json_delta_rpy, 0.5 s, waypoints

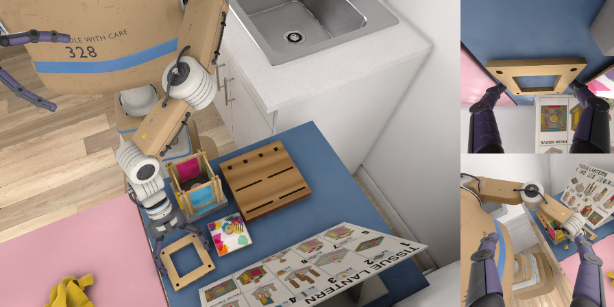R 273 -70 428, 8 82 -56, 94 -25 -24, 126, tips 0 -74 146, 0 74 147. L 563 72 15, 59 18 -79, -29 96 0, 106, tips 0 62 146, 0 -61 147. Base. Camera 800 174 872, -51 8 -85, 22 98 -4

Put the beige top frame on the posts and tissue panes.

{"right": {"position": {"x": 0.2, "y": -0.1, "z": 0.0}, "rotation": {"roll": -0.1, "pitch": 0.0, "yaw": 0.0}}, "left": {"position": {"x": -0.8, "y": 0.8, "z": 87.8}, "rotation": {"roll": 0.1, "pitch": 0.1, "yaw": 0.0}, "grip": 0.72, "thumb": {"thumb_x": 0.0, "thumb_y": -20.6, "thumb_z": 1.2}, "index": {"index_x": 0.0, "index_y": 31.8, "index_z": 0.1}}, "base": {"forward": 0.2, "left": 0.2, "turn_left": 0.0}}
